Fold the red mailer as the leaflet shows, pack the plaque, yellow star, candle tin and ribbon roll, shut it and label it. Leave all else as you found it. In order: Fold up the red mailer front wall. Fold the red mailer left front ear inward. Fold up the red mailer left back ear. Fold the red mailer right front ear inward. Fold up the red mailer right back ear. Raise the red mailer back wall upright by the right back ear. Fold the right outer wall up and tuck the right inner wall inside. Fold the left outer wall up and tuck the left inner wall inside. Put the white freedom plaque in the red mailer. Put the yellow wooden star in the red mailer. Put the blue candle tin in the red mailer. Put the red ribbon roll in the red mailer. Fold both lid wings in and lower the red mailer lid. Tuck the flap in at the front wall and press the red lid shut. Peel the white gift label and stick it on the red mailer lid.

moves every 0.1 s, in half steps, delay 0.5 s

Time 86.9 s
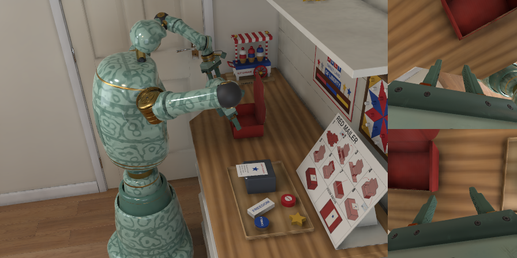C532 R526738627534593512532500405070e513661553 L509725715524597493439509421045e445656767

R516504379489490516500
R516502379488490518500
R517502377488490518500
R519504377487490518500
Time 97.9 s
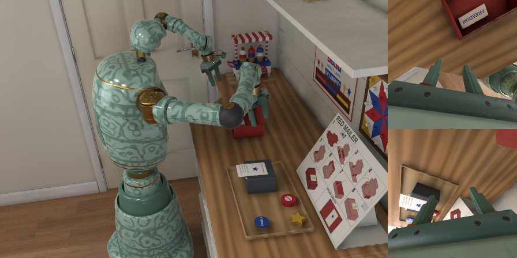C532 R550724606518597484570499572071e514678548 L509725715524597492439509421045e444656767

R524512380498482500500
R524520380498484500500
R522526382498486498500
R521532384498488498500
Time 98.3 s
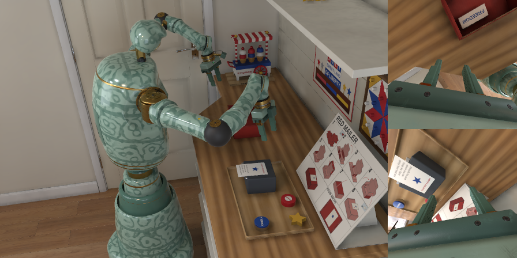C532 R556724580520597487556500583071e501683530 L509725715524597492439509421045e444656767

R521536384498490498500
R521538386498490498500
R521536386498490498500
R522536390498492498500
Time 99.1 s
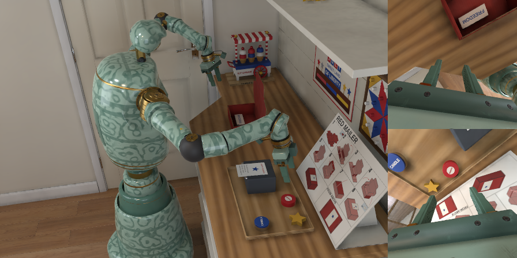C532 R565735529522597492537500593071e482686517 L509725715524597493439509421045e445656767

hold
hold
hold
hold
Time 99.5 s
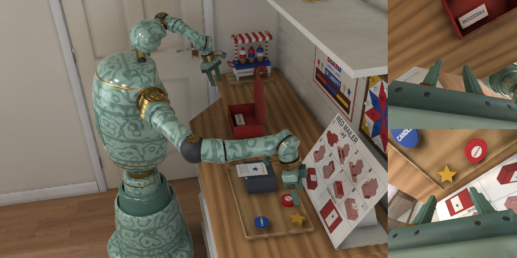C532 R568741510522597493532500595071e484687517 L509725715524597493439509421045e445656767

R497538504500496500494
R495576503500494500500
R496584501500494500500
R496572501500494500500
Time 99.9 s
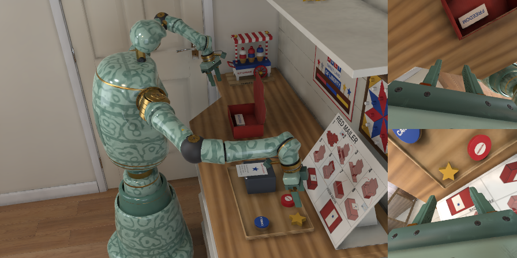C532 R569741509523597493531500595071e484687517 L509725715524597493439509421045e445656767

R498558502
R498548502
R500536500e507504505
R500524500
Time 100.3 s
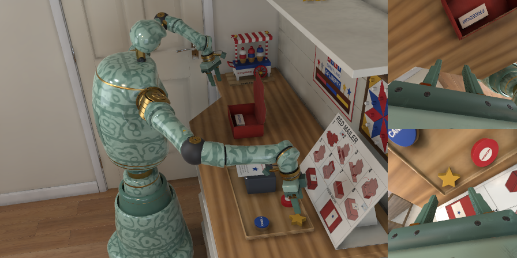C532 R568752509523597493528500596065e484689517 L509725715524597493439509421045e445656767

R500510500
hold
hold
R500498500500500500460
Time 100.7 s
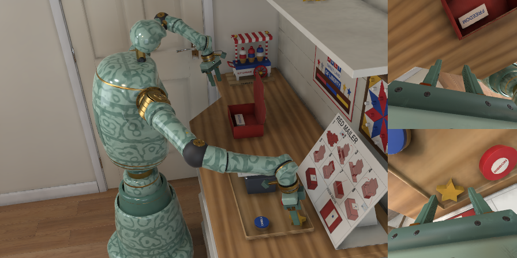C532 R568764510523597494526500596065e485693519 L509725715524597493439509421045e445656767

R498498500500500500460
R498498502500500500460
R500498500500500500490
R500498500500500500490
R500500500500500500490
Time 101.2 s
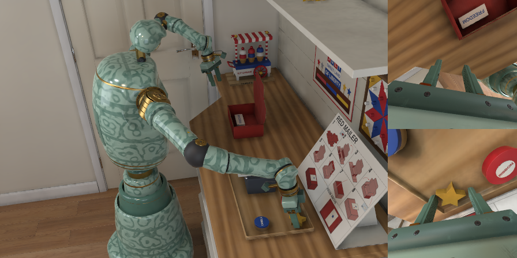C532 R568766510523597494526500596065e486693519 L509725715524597493439509421045e445656767

hold
hold
hold
hold
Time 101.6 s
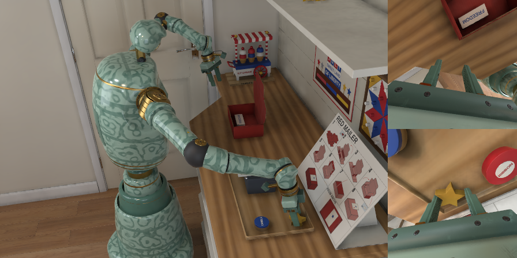C532 R568766510523597494526500596051e486693519 L509725715524597493439509421045e445656767

R497454506500502500500
R495412517500504500500
R488408553502514500500
R482428588502524500500
R476442607502528502500
R475448613502530502500
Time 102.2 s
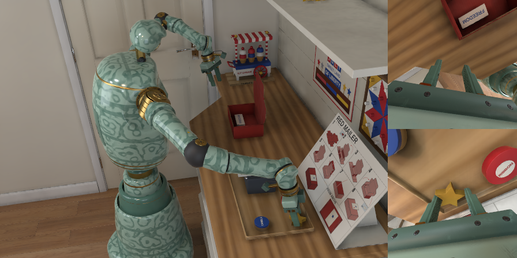C532 R568766510523597494526500596051e486693519 L509725715524597493439509421045e445656767

R474450617502532502500
R470454617502532502500
R464462617502532502500
R458468618502532502500e538496523
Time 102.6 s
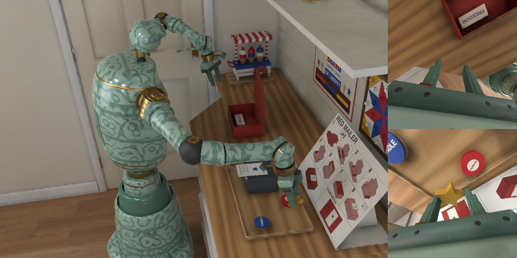C532 R566749520523597492536500593051e482688516 L509725715524597493439509421045e445656767

R450480617502532502500
R444488616502532502500
R438496615501532504500
R436498614501532504500
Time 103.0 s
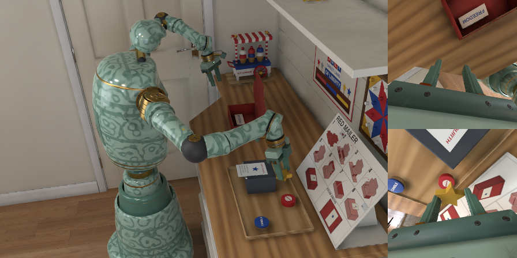C532 R561739544520597486556500583051e485687518 L509725715524597493439509421045e445656767

R434500614502532502500
R434500614500530502500
R436500614500530502500
R444500618502530502500
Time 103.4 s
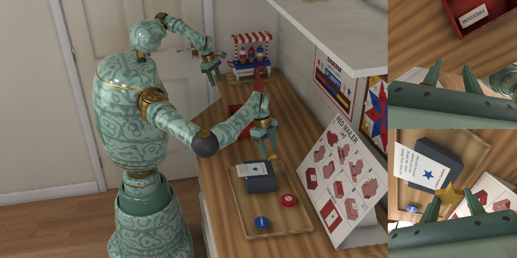C532 R551734568517597482574499567051e494687524 L509725715524597493439509421045e445656767

R461500621502528502500
R479498626502526502500
R498498630502524502500
R513500628502522502500
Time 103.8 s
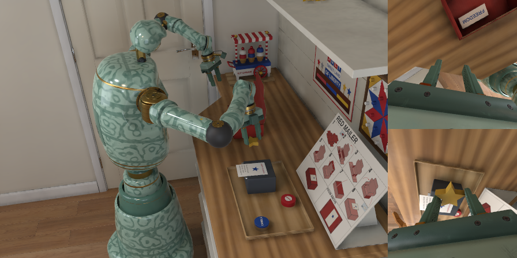C532 R538734592513597479587499549051e506684536 L509725715524597493439509421045e445656767

R521500626502520500500
R523502626502520500500
R522512624502518500500
R521530616502518498500
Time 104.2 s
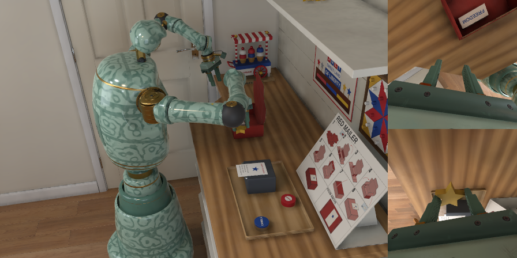C532 R530734618508597477595500530051e519678558 L509725715524597493439509421045e445656767

R515566574e492556578
R507596530502504498500e495578529
R501606504
R500600500
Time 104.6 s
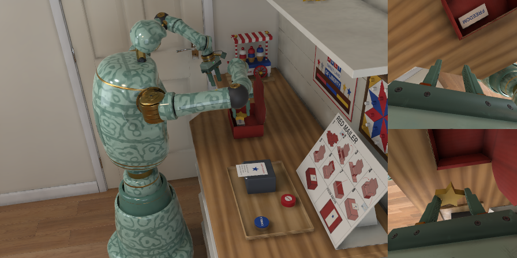C532 R534734644503597475599501514051e523676586 L509725715524597493439509421045e445656767

R500578500
R500552500
R498534500
R498522500500500500510
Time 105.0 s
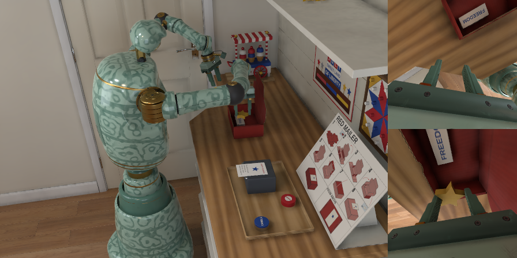C532 R537747661501597475600500506051e522686603 L509725715524597493439509421045e445656767

R498510500
hold
hold
hold
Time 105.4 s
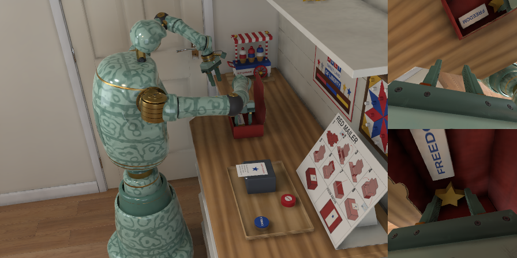C532 R537764661502597476600500506051e520697604 L509725715524597493439509421045e445656767

hold
R500454500
R499410496502498500500
R500392480504494499500
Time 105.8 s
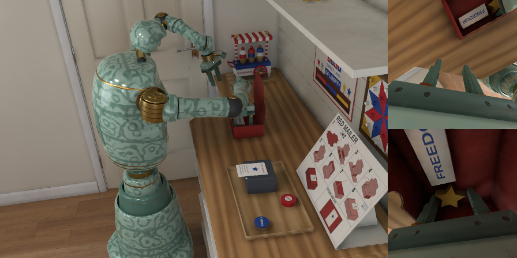C532 R537767661502597476600500506061e520699605 L509725715524597493439509421045e445656767

R500404455504490501511
R500438421506488501500
R500470392508486501500
R499490376508486501500
R499496372508486501500
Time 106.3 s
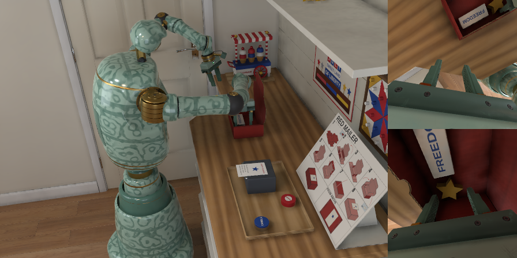C532 R537758660502597476600500507061e521693603 L509725715524597493439509421045e445656767

R497498371506486501500
R499496374506486503500e455518370
R497498375508488503500
R499498374508488503500
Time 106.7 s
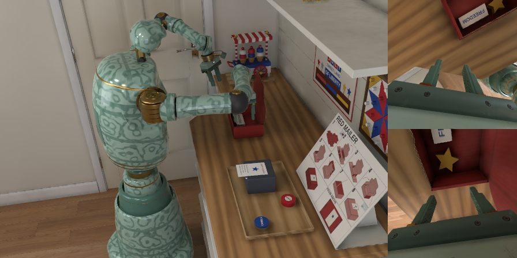C532 R537744645504598482599499515072e524685584 L509725715524597492439509421045e445656767

R499498374508486501500
R499498376510486502500
R497498375509486504500
R497496375508488503500
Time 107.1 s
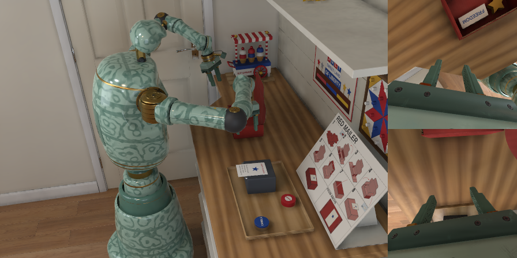C532 R537743619504599488597500526072e517688555 L509725715524597492439509421045e444656767

R498496378508488503500
R498496378509486504500
R499498376509486504500
R499496376509488504500
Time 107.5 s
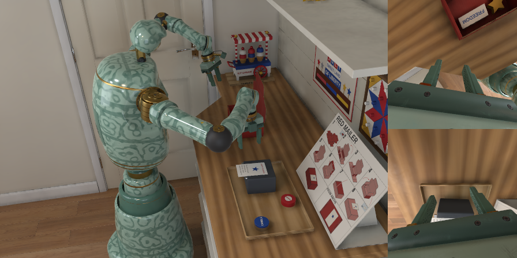C532 R537743592502600496594499535072e501690531 L509725715524597492439509421045e444656767

R497496375509490506500
R496496377509490506500
R496498379509492506500
R496498377509494506500
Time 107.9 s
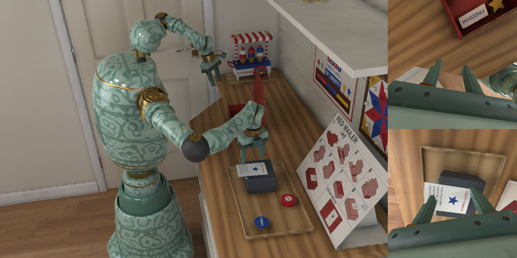C532 R536743566499600503590500544072e482686516 L509725715524597492439509421045e444656767

R496498377509494506500
R497498384507494505500
R497498408506496503500
R498498435504498503500
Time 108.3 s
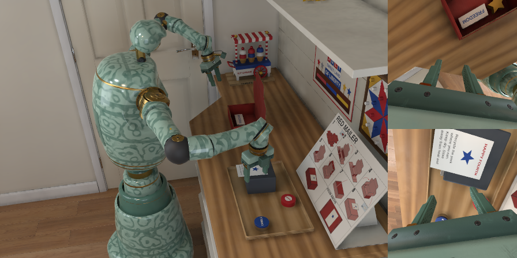C532 R535742540494599511586500551072e470682511 L509725715524597493439509421045e444656767

R500500467
hold
hold
hold
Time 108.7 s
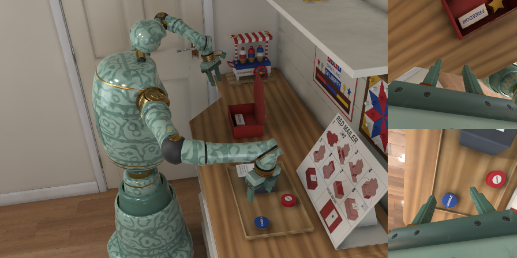C532 R535742514488598519584500554072e469682511 L509725715524597493439509421045e445656767

hold
hold
R500538502
R502574502
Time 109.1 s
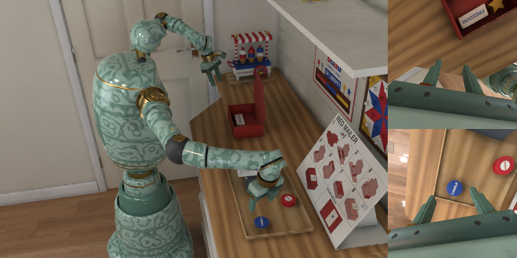C532 R535742505487597521584500555072e472683512 L509725715524597493439509421045e445656767

R502582502
R502572502
R500560500
R500548500
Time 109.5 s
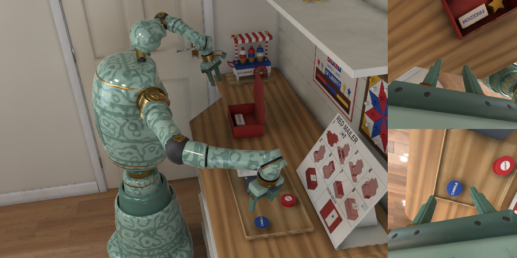C532 R535742505487597520584500555072e472683512 L509725715524597493439509421045e445656767

R500534500
R500522500
R498512500500500500500
hold
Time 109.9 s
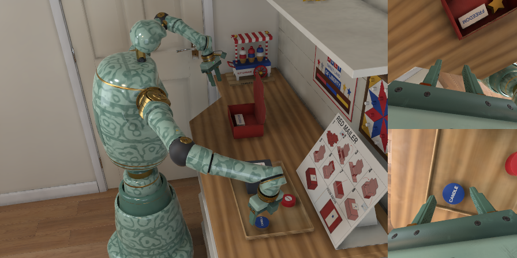C532 R535759506487597520584500555072e474686513 L509725715524597493439509421045e445656767

hold
R500498500500500500460
R500498500500500500460
R500498500500500500460
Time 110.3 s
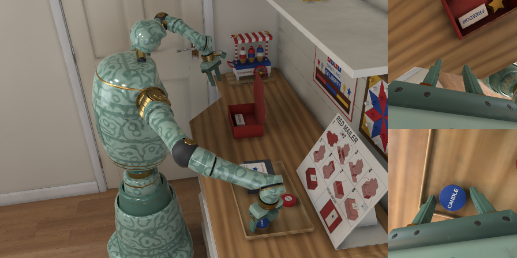C532 R535766505487597520584500555072e476688514 L509725715524597493439509421045e445656767

R500498500500500500490
R498498500500500500490
R498498500500500500490
hold
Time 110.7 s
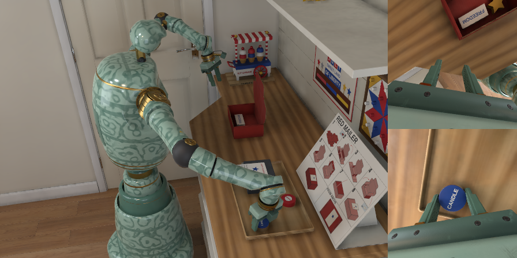C532 R535766505486597520583500555050e477688514 L509725715524597493439509421045e445656767

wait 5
R501454506500502500500
R500414520500506500500
R502410555500520500500
R505430593502534500500
R509446614504542501500
R510452622504546501500
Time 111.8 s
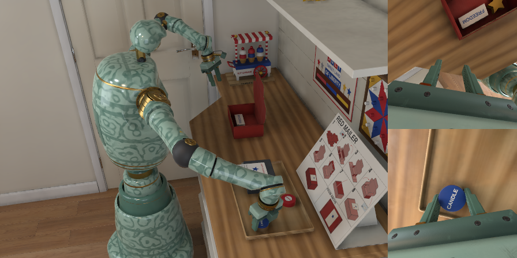C532 R535766506486597520584500555050e477688514 L509725715524597493439509421045e445656767

R508454621504546501500
R508456621504546501500
R505458625504546503500
R503464627502546502500
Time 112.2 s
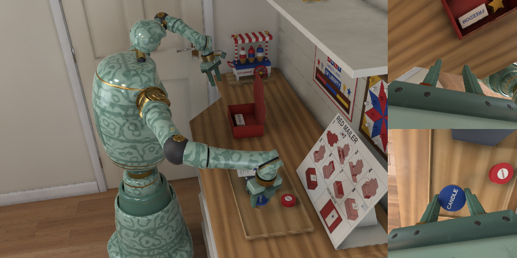C532 R536749519491597522592500539050e470683511 L509725715524597493439509421045e445656767

R497472626502546500500
R491478626504546501500
R483486625504546501500
R479494624502546502500
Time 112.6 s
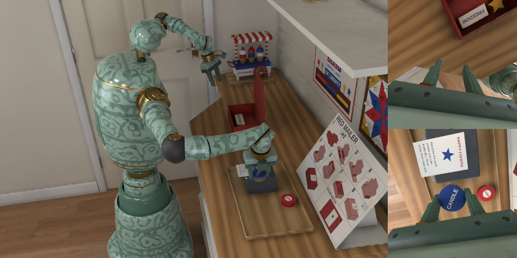C532 R538740545499597524600500506050e469681511 L509725715524597493439509421045e445656767

R477498626502546502500e570522537
R477498624502546502500
R475498622502546500500
R474500621502546502500
